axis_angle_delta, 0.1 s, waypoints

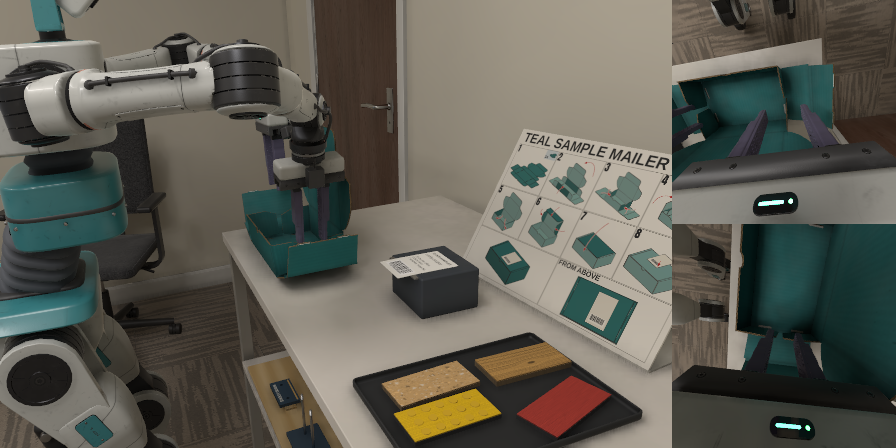R 474 -129 78, 2 15 -99, 100 -1 2, 37. L 476 103 138, 1 -4 -100, 2 100 -4, 62. Base. Camera 146 -1130 462, 34 88 -33, 93 -37 -5

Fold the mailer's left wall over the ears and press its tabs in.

right position: -0.3 -0.1 -1.1; rotation: 0.02 0.99 0.15 1.5; gripper: 3.8
left position: 0.2 4.8 1.1; rotation: 0.99 0.10 -0.07 2.2
base: 0.0 0.0 0.1
